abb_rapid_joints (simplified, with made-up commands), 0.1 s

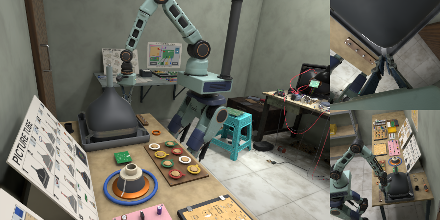R joints 7 39 -7 119 12 23 -81, 433 -93 75, 0 0 -100, 84 -55 0, 8. Torso joints 361. Base. Camera 783 1049 480, -44 -83 -34, -89 45 6
MoveAbsJ [7.0,39.0,-7.2,119.4,12.3,22.5,-80.8], v10, fine, tool0;
g_MoveTo 8.1;
Set_torso [361.2];
Set_base [0.0,0.0,0.0];

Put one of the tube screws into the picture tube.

MoveAbsJ [7.0,39.0,-7.1,119.5,12.3,22.4,-80.9], v10, fine, tool0;
g_MoveTo 15.0;
Set_base [0.2,-0.2,0.0];
